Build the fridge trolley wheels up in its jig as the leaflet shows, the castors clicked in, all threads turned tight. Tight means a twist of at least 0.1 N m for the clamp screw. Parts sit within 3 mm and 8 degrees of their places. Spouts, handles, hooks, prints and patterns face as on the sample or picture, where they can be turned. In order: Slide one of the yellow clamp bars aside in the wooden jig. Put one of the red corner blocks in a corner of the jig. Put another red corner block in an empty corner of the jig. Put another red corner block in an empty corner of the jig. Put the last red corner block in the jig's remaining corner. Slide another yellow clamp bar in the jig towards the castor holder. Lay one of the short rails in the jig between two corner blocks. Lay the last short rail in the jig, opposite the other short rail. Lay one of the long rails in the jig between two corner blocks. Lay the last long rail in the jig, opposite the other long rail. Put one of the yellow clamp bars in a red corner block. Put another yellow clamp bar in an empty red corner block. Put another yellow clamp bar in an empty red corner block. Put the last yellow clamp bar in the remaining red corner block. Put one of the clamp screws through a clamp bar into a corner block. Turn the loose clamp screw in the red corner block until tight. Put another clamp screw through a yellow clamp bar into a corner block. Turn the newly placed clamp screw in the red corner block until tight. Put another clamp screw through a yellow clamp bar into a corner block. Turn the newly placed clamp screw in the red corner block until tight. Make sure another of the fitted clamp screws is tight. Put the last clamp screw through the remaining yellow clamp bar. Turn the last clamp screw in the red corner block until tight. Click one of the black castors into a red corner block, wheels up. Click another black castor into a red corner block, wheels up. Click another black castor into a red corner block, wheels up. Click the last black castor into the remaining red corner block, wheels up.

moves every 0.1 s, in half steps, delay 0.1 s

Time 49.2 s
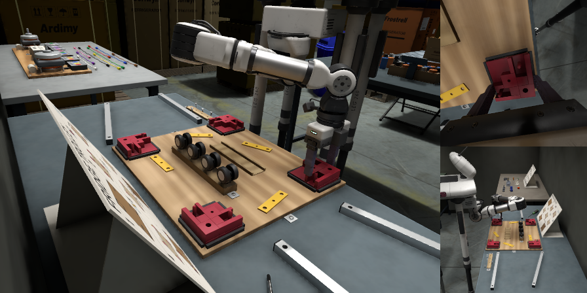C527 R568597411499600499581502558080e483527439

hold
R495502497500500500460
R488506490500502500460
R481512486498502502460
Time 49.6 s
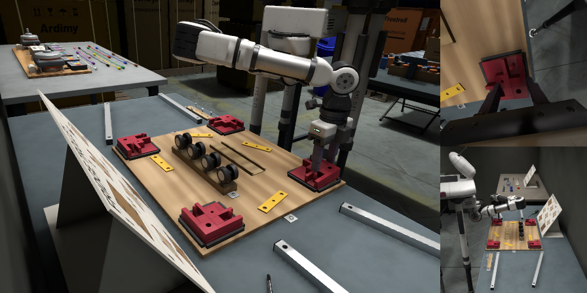C527 R571595413502600500581499559046e483527438

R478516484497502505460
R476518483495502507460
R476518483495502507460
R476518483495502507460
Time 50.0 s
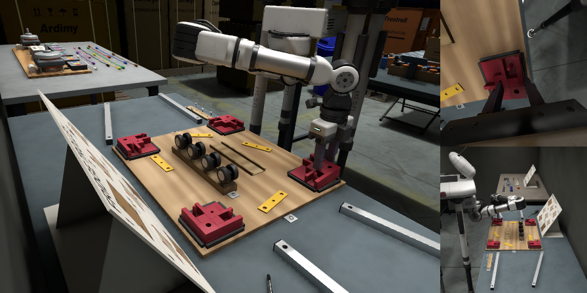C527 R571595414502600500581498559043e483527438

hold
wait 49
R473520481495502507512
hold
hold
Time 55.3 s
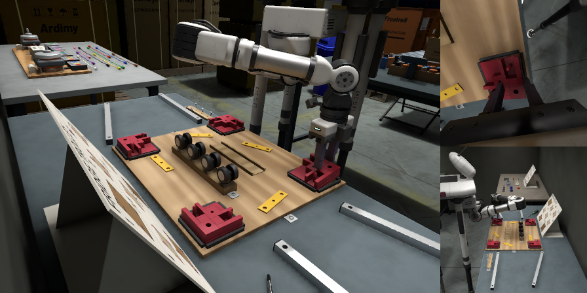C527 R571595414503600501581497559041e483527439

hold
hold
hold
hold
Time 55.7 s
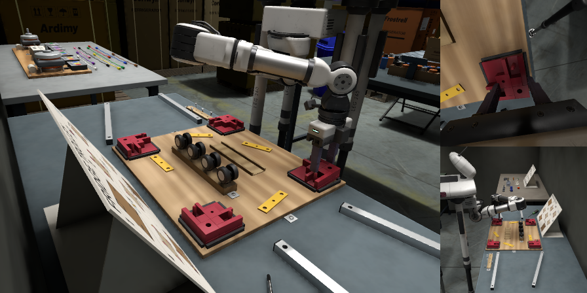C527 R570596413502600500581498559056e482527439

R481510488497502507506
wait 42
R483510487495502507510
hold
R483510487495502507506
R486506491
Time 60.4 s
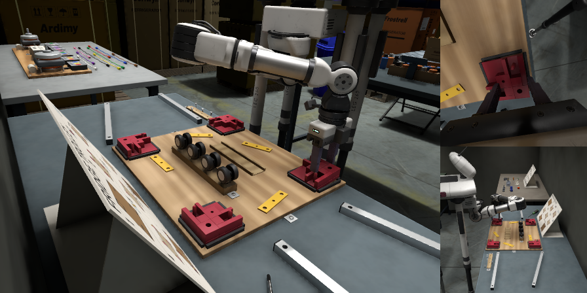C527 R569596412501600500581499558068e482527439

R488494492
R488480492
R488472492495500507500
R492468493
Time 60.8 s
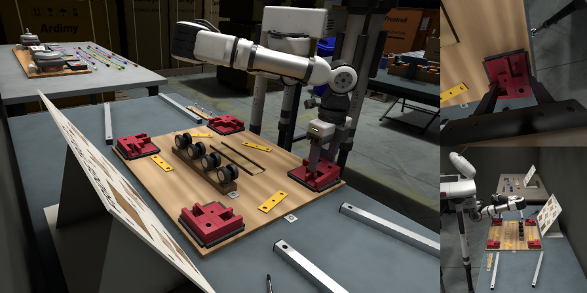C527 R568593412500600499581500558063e483524440

R495474497
R498486500
hold
R500500500
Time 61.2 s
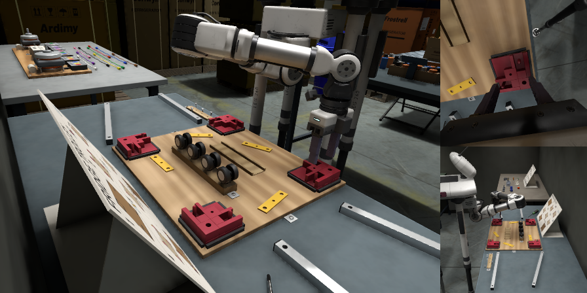C527 R568589411498600498581503558062e483522440

hold
hold
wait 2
R491502494500510500476
R481502486500522498500
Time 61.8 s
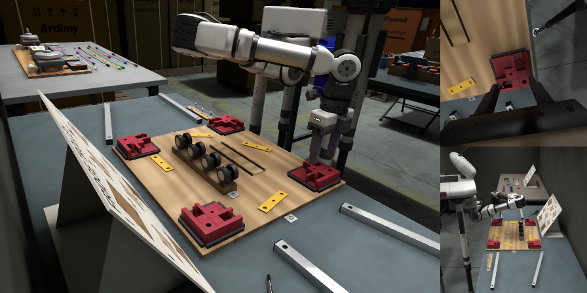C527 R568589411498600498581503558062e483522441

R463504471502542498500
R447508460502562498500
R432510449502578498500
R424512442500586498500
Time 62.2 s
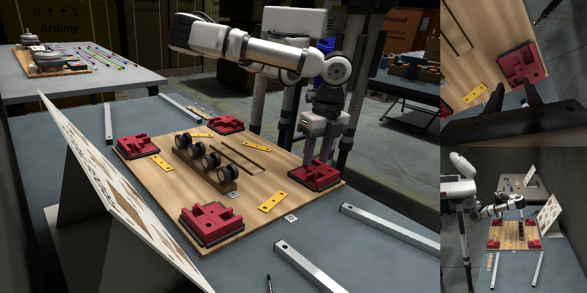C527 R559590404499600499597501525038e479522448

R422514441498588500500e484502530
R422516441498588502500e489500523
R427518446500582500500
R437518454500570500500
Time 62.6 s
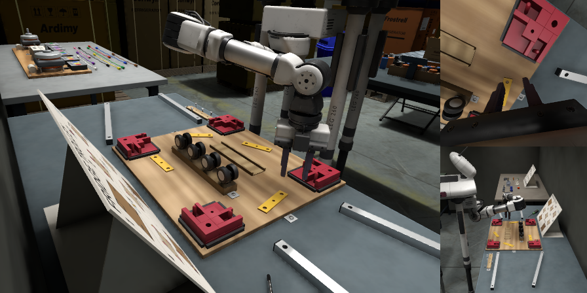C527 R542593392499600499592501461038e476522453

R458518468498548500500
R475518481498528502500
R490512492500512502500
R498504498
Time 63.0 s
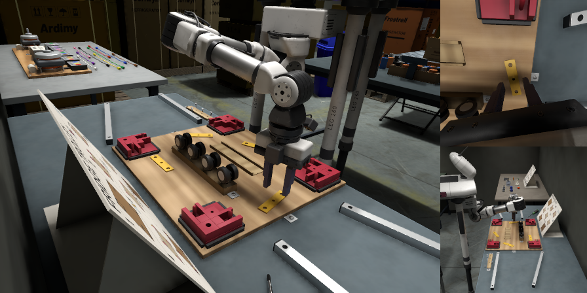C527 R534597386499600499575500434038e476522453

hold
hold
hold
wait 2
R500512500
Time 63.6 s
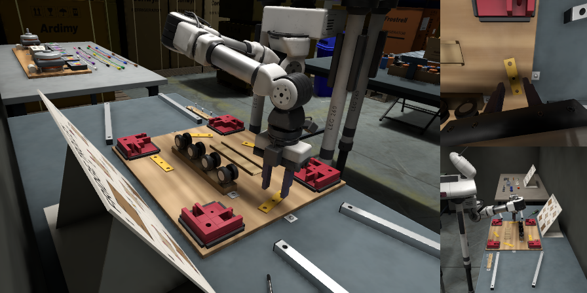C527 R534597386499600499575501434038e476522453

R502526500
R502530500500500498500
R500526500
R500520502
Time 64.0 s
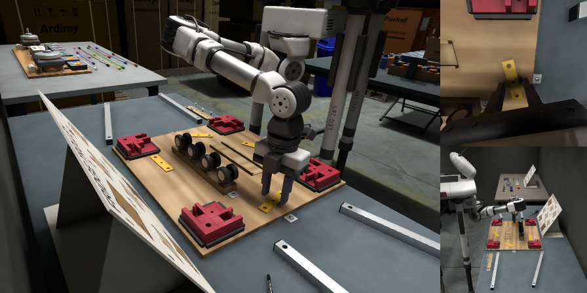C527 R534603386499600499575500434038e475525452

R502514500
R500508500
hold
hold
R500502500500500500462
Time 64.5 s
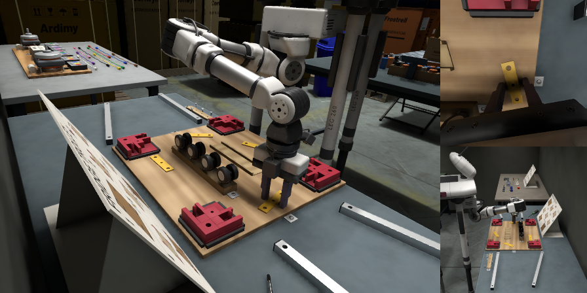C527 R534604386499600499575500434038e475526452

hold
hold
hold
hold
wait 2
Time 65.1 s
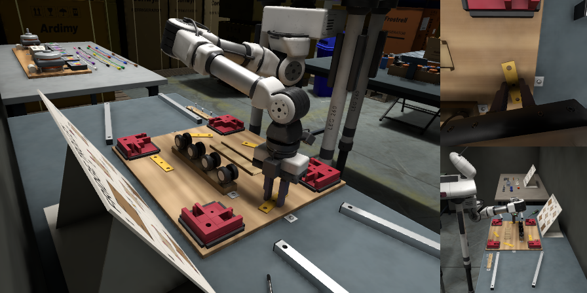C527 R534604386499600499575500434024e475526452

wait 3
R498490502
R493478508
R480476529
R469486545
R473502538
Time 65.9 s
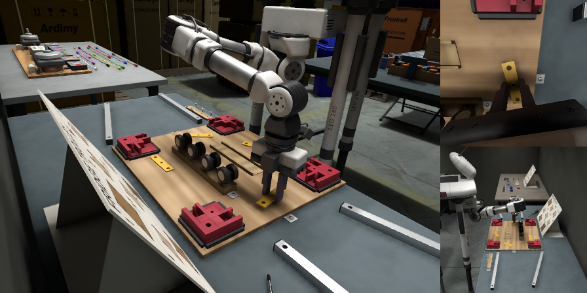C527 R531601390499600499575500434024e473523459

R486512521
R495514507
R498512502
R500508500
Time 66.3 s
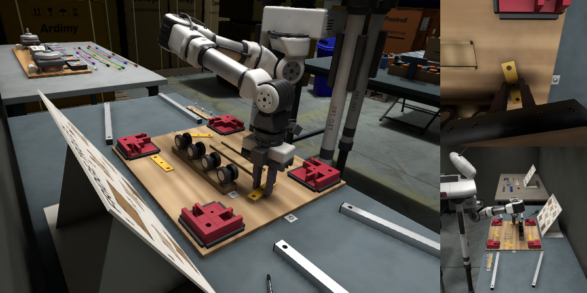C527 R528603394499600499575500434024e471524462

R500506500
R500506500
R500504500
hold
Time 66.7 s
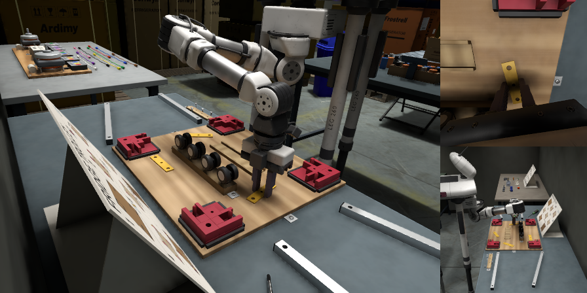C527 R528604394499600499575500434024e471525462

hold
R500500500500500500512
R500496500500500500519
R500484498
R502468491500498500500
R511456467500484500500
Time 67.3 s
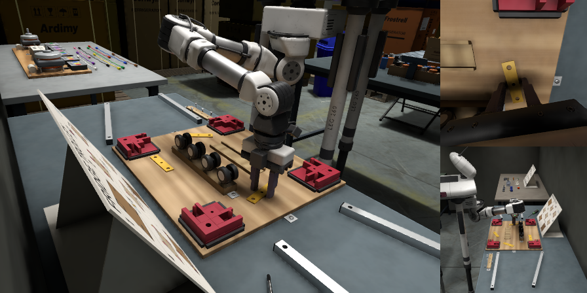C527 R528602394499600499576500434043e472523462

R524452438500468500500
R534460411500456500500
R539474396500450500500
R542484389498446500500
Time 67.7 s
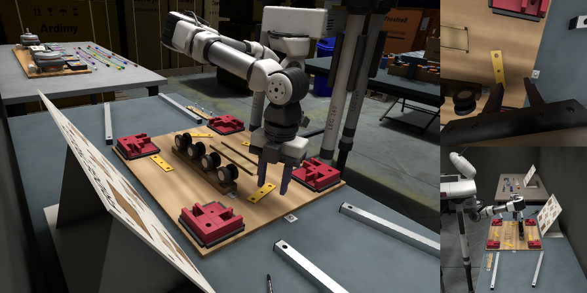C527 R534593379500600499589500455043e479523447

R542490389498446500500
R544496388498446500500
R543500386498444500500
R541502387498444502500
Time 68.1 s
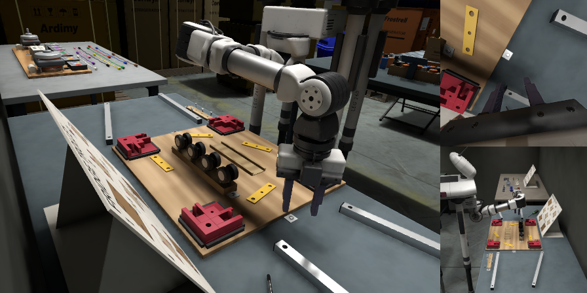C527 R543591356500600499600500494043e492528427

R541502387498444502500
R543504386498444500500
R541506387498446500500
R537508394498450500500
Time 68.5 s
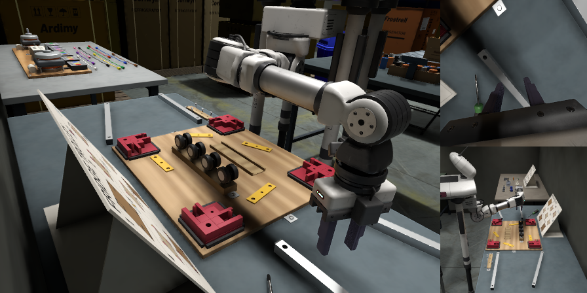C527 R553591332500600500594500534043e513534410

R533510407498456500500
R523516436498468500500
R514516460498480502500
R502510481
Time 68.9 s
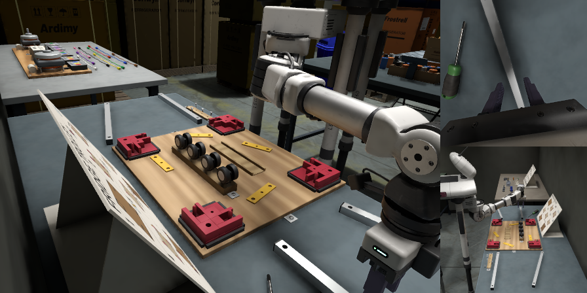C527 R559594316500600500581500559043e534539402

R501504494498498500500
hold
hold
hold
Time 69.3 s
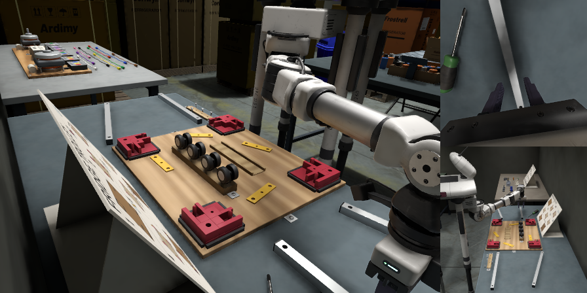C527 R560595315500600500579501561043e535539402

hold
hold
R493504508
R485510517
R474522532
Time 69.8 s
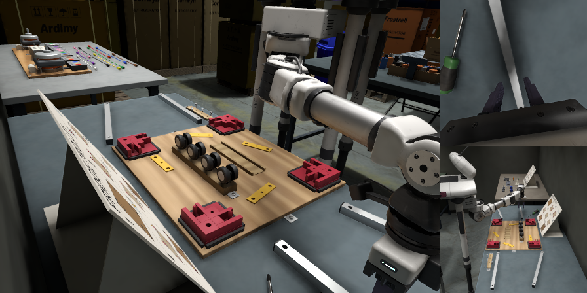C527 R558596316500600499579501561043e531539403

R470532541500502500500
R478536531
R489534517
R497532505
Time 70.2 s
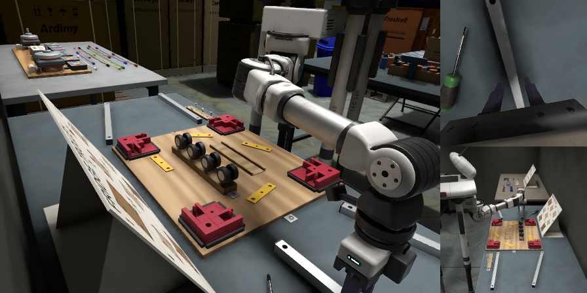C527 R554603322499600499580501560043e520541407

R498526500
R500514500
hold
R500500500
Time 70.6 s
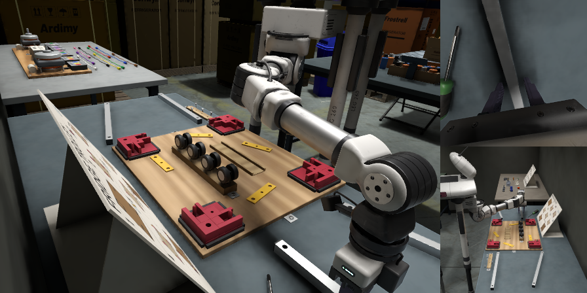C527 R553606322499600499580501560043e519543406

R500500500500500500460
R500500500500500500460
R500500500500500500460
hold
R500500500500500500460
hold
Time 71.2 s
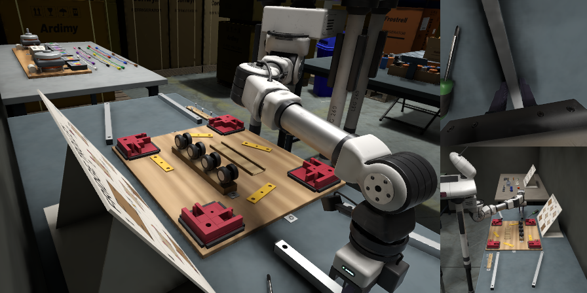C527 R553606322499600499580501560020e519543406

hold
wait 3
R500484502500498500500
R500468508500492500500
R498450531500476500500
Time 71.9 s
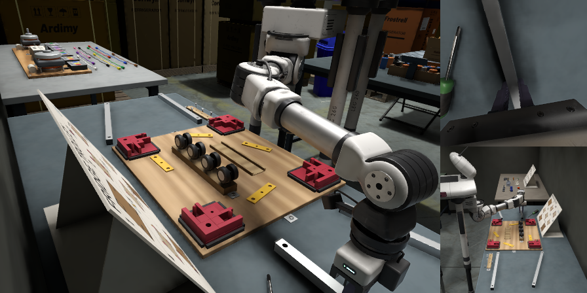C527 R554603323499600499578501562020e519541407

R498446558502456500500
R499450574502442500500
R499462584502436500500
R500472588500432500500
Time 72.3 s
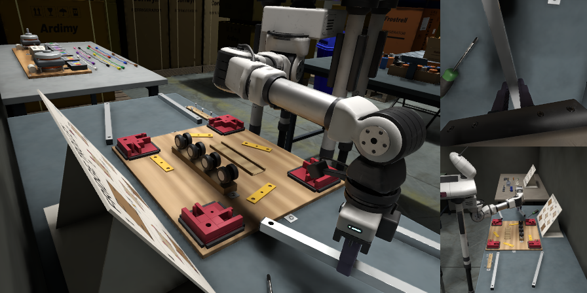C527 R553593337499600499549501587020e506534415

R498476588500432500500
R498480588502432500500
R498482588502432500500
R500484588502430500500
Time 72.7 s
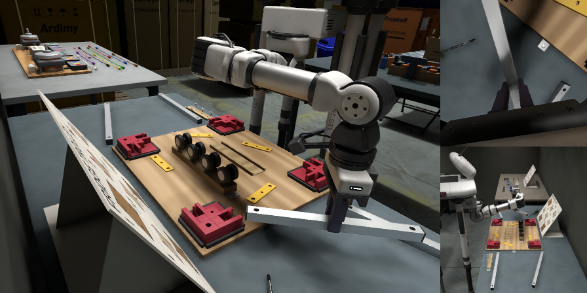C527 R553589355500600499501501600020e493531425

R500486588502430500500
R499488584502434500500
R500488578502440500500
R500490559500454500500
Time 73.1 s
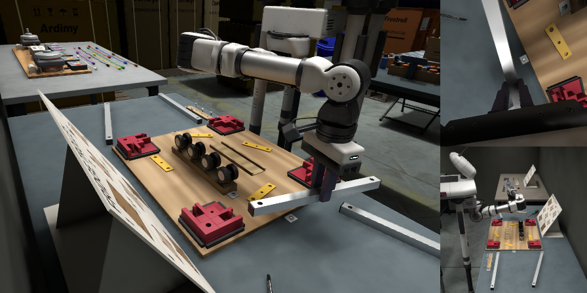C527 R552587373500600499454501589020e485531434

R500494539500470500500
R500498518502486500500
hold
R502498500500500500500
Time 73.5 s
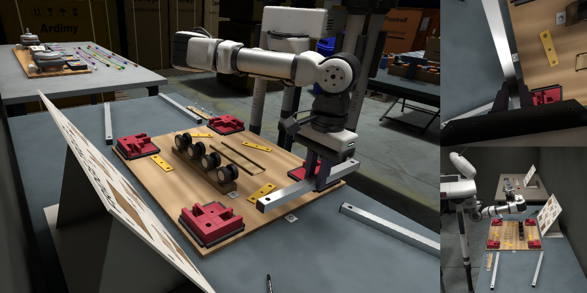C527 R552586378500600499443500582020e483531437

hold
R500498500
hold
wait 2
R485502505
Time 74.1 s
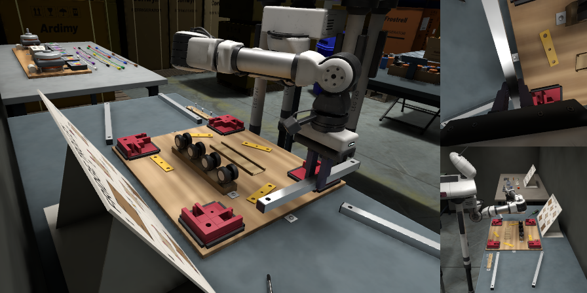C527 R552586378500600499443501582020e483531437

R466506513
R440512525
R425518530
R436522526
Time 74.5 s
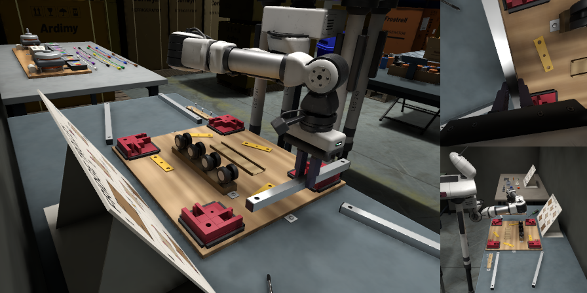C527 R543588381500600499443501582020e476533446

R461520517
R481516508
R495512503
R500508500
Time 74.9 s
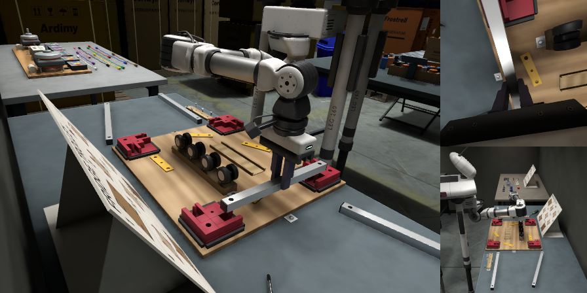C527 R535592384500600499443501582020e473535451

R502506500
R500508500
R500514500
R500518500
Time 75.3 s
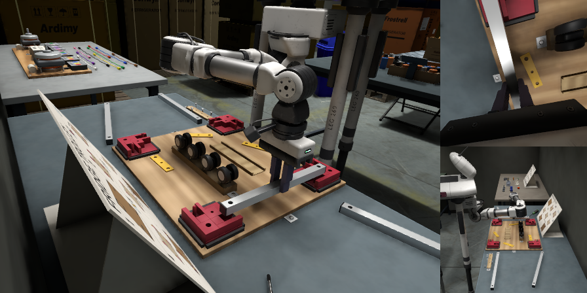C527 R535594384499600499443500582020e473536451

R500518500
R500516500
R500514500
R500510500
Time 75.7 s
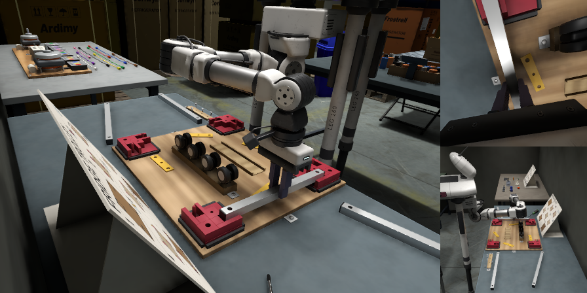C527 R535598384500600499443500582020e473538451

hold
hold
hold
R500502500
R500506500
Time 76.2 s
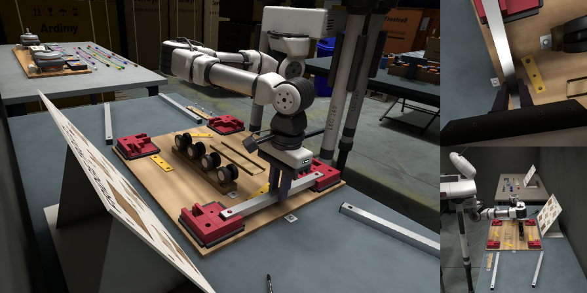C527 R535599384499600499443500582020e473538451

R500510500
R500510500
hold
hold
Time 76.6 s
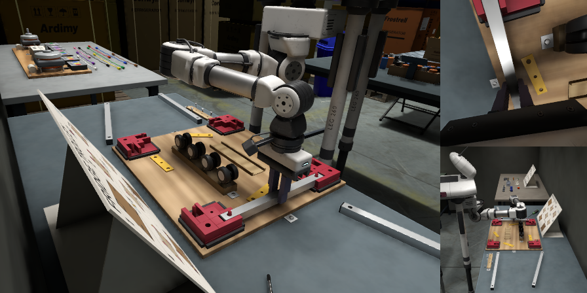C527 R535601384500600499443500582020e473539451

R500506500500500502513
hold
hold
R500504500
hold
